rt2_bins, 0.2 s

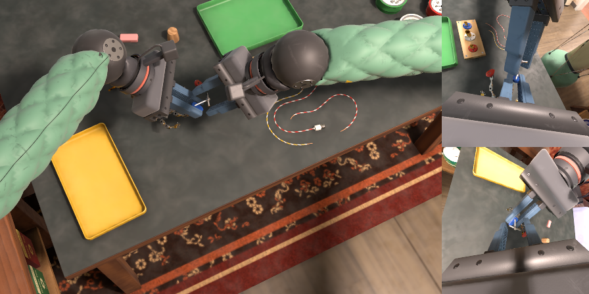R 777 146 144, 29 64 -71, 73 33 59, 35. L 786 167 114, -29 -65 -71, -91 41 0, 12. Camera 337 276 964, 38 -14 -91, -33 -94 0

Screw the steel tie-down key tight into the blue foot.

0 128 128 128 99 81 187 255 128 128 128 128 128 128 254
